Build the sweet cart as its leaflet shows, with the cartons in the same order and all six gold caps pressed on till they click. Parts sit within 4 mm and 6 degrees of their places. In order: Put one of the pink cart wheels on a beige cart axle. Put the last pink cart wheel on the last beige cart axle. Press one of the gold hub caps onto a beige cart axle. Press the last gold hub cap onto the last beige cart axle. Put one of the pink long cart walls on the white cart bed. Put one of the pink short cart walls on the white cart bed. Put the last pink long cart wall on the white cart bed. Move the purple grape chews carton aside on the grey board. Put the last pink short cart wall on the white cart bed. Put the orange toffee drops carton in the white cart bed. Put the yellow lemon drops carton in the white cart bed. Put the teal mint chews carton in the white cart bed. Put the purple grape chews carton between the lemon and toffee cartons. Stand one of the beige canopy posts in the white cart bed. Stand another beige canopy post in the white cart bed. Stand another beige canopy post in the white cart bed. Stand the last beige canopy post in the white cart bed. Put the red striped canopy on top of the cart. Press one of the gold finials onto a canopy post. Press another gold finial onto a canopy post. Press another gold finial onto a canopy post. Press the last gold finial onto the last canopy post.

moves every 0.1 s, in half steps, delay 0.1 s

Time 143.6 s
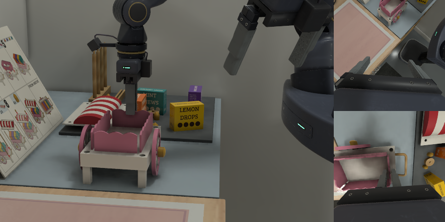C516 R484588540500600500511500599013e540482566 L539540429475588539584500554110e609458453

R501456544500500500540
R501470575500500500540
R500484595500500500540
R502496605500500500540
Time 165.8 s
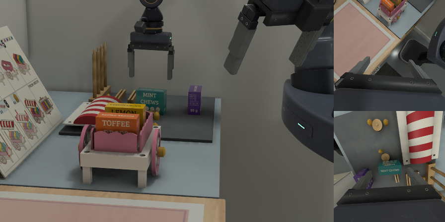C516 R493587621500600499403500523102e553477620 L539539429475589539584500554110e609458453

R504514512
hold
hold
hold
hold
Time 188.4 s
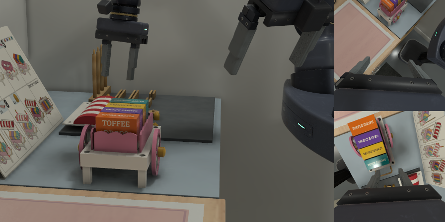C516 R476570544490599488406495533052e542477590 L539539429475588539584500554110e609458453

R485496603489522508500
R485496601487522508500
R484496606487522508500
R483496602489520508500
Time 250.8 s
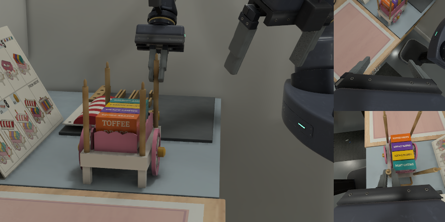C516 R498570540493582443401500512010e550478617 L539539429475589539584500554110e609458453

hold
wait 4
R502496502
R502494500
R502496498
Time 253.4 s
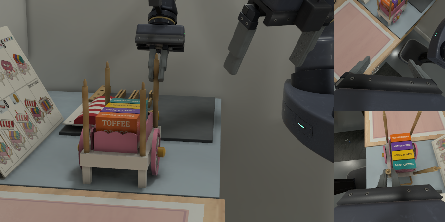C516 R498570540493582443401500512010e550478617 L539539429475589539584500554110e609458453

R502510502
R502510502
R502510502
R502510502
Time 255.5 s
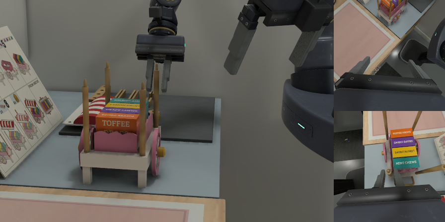C516 R499576540493582443401500512024e547481618 L539539429475589539584500554110e609458453

hold
hold
hold
R502486512
R504470524
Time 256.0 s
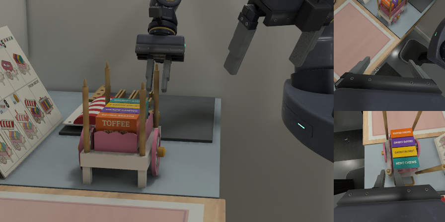C516 R499576540493582443401500512023e547481618 L539539429475589539584500554110e609458453

R507456531
R503452536502500500540
R491460550508500499540
R475476562514498498540
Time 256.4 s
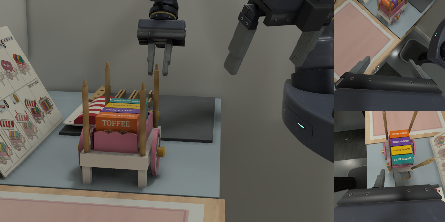C516 R499567548493583444401500512023e554476620 L539539429475588539584500554110e609458453

R457496575518498497540
R443512581522500497540
R438522582524500498540
R435526581524500498540
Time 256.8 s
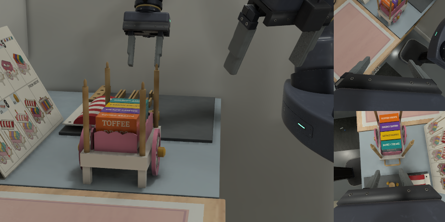C516 R488567564495590457401500511060e554476620 L539539429475589539584500554110e609458453

R435530581524500498538
R435534579522498499500
R435538577524498498500
R436542574524500498500
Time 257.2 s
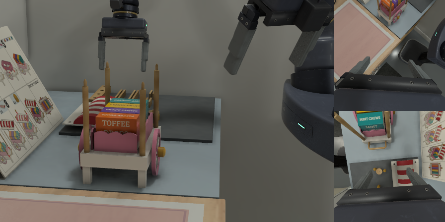C516 R476573579497596471401500510098e545483618 L539539429475589539584500554110e609458453

R440548570524500498500
R444558569524500498500
R456566555522500499500
R468570541520500499500
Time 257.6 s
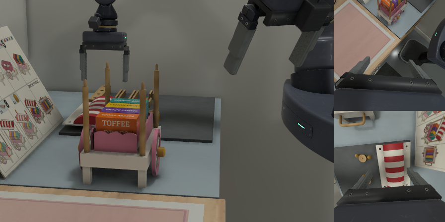C516 R461586597500599490401501510102e534495614 L539539429475589539584500554110e609458453

R482556525516500500500
R494538511510500500500
R500516502
hold
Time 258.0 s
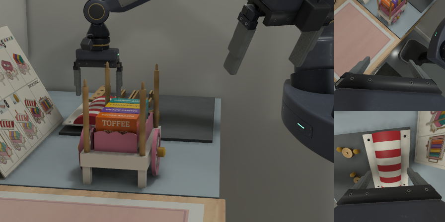C516 R457596601501600500401501510102e528504610 L539539429475589539584500554110e609458453

hold
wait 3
R502522500
R502546500
R502554502
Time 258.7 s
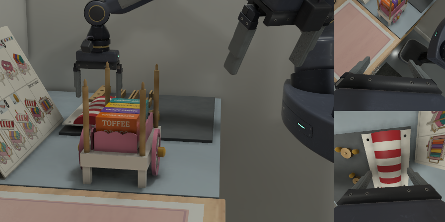C516 R457598601500600500401500510102e527505610 L539539429475589539584500554110e609458453

R502546500
R502526500
hold
hold
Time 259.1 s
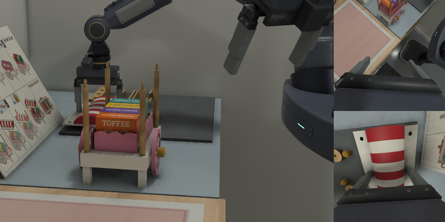C516 R457608601500600500401500510102e525511610 L539539429475589539584500554110e609458453

R502500500500500500460
R502500500500500500460
R502498500500500500460
hold
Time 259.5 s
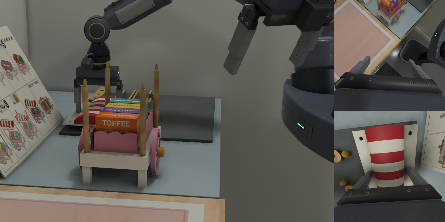C516 R457608601500600500401500510102e525511610 L539539429475589539584500554110e609458453

hold
R502498502500500500460
R502500502500500500490
R502498502500500500490
R502498500500500500490
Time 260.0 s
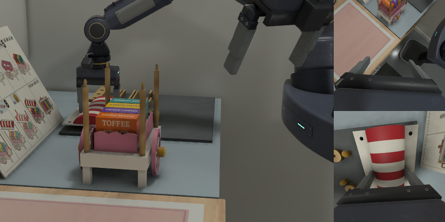C516 R457608601500600500401500510086e525511610 L539539429475589539584500554110e609458453

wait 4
R502490502
R502474502
R502442498
R503412493
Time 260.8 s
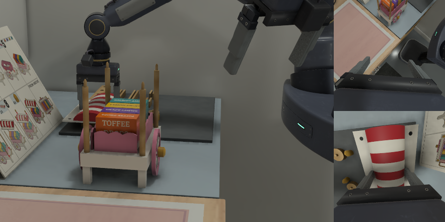C516 R457606601501600500401501510086e526510610 L539539429475589539584500554110e609458453

R506394487
R509394480
R512396470
R514400459
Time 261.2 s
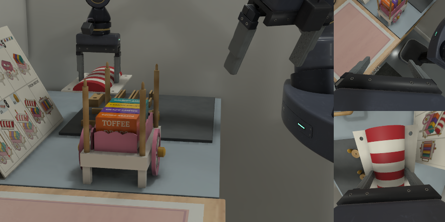C516 R458585598500600500400500510086e530498609 L539539429475589539584500554110e609458453

R516404447
R521416438
R525424427
R526434419
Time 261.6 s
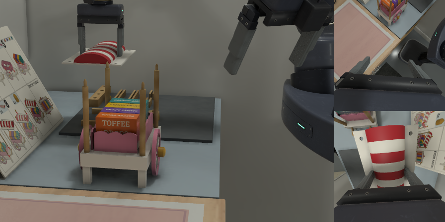C516 R462563585500600500401500510086e536487604 L539539429475589539584500554110e609458453

R529444409
R530456406
R532466404
R532470402500502500500
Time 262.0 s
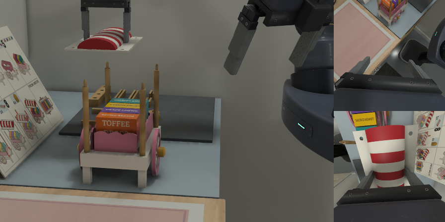C516 R468552566500600500401500510086e539481596 L539540429475589539584500554110e609458453

R533476398
R532482400
R533488398
R535494398
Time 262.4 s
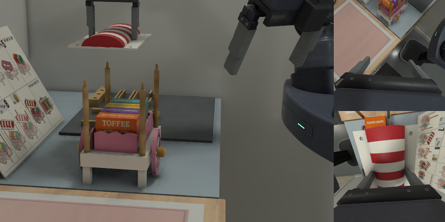C516 R474548546500600500401500511086e540478586 L539540429475589539584500554110e609458453

R532508402498500500500
R529522411
R521538436
R513546466
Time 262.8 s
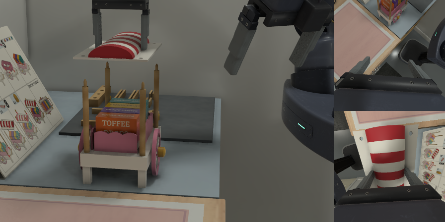C516 R480550524501600500401501511086e540480574 L539540429475589539584500554110e609458453

R506538489
R504520497
R502506502
hold
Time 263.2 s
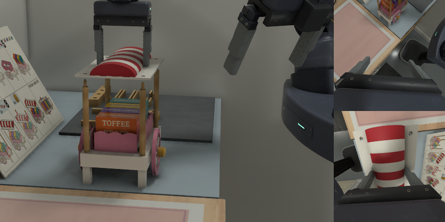C516 R482558519500600500401500511086e538482571 L539540429475589539584500554110e609458453

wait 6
R503498504
R503500504500502500500
R503504504
R503506504
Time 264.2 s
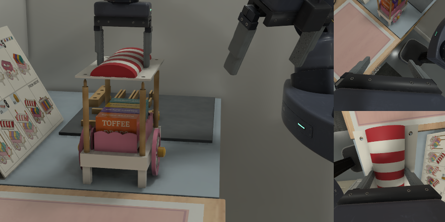C516 R482558520500600500401500512086e538482571 L539540429475588539584500554110e609458453

R503508504
R502508502
R500508502
R500506502
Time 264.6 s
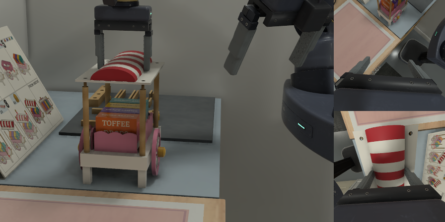C516 R482560520501600500401501512086e538483571 L539540429475588539584500554110e609458453

R503506504
R503508504
R502508502
R502508502
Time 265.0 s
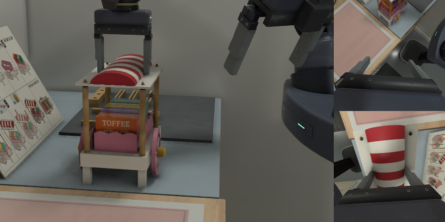C516 R482562520500600500401501512086e537483571 L539540429475588539584500554110e609458453

R502504502
hold
R502502502
hold
hold
R502498502
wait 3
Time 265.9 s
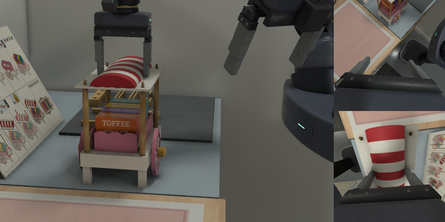C516 R482563520500600500401500512086e537483571 L539540429475588539584500554110e609458453

R502498502500500500512
hold
hold
hold
hold
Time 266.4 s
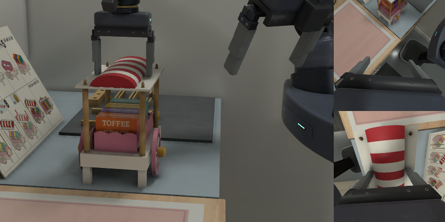C516 R482563520500600500401500512098e537483571 L539540429475588539584500554110e609458453

hold
R503474504
R503450506500500500460
R505436518496498501460
R508440537492494499460
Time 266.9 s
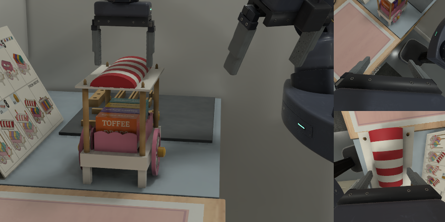C516 R482556520500600499401501512098e538482572 L539540429475588539584500554110e609458453

R512456569488492500500
R520478592486492500460
R522496606486492500460
R522508608486490498500
